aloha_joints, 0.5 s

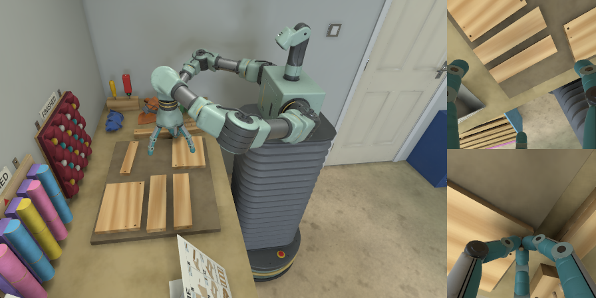R joints 93 38 -112 97 -114 82 -55, 509 -213 64, 0 0 -100, 0 -100 0, 2, tips 0 -10 145, 7 5 146, -7 5 146. L joints 112 36 -94 90 -115 122 -77, 517 198 325, 0 0 -100, 0 -100 0, 142, tips 0 82 147, 71 -41 147, -71 -41 147. Torso joints 394. Base. Camera 484 946 900, -16 -76 -63, -99 16 6
[1.948, 0.627, -1.636, 1.577, -2.004, 2.137, -1.345, 1.00, 0.000, 0.082, 0.147, 0.071, -0.041, 0.147, -0.071, -0.041, 0.147, 1.616, 0.662, -1.956, 1.696, -1.994, 1.438, -0.951, 0.02, 0.000, -0.010, 0.145, 0.007, 0.005, 0.146, -0.007, 0.005, 0.146, 0.394, 0.000, 0.000, 0.000]

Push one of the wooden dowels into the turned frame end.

[1.949, 0.628, -1.636, 1.579, -2.004, 2.137, -1.344, 1.00, 0.000, 0.082, 0.147, 0.071, -0.041, 0.147, -0.071, -0.041, 0.147, 1.612, 0.651, -1.954, 1.680, -1.991, 1.436, -0.956, 0.00, 0.001, 0.001, 0.139, -0.005, -0.004, 0.137, 0.005, -0.003, 0.138, 0.394, 0.000, 0.000, 0.000]
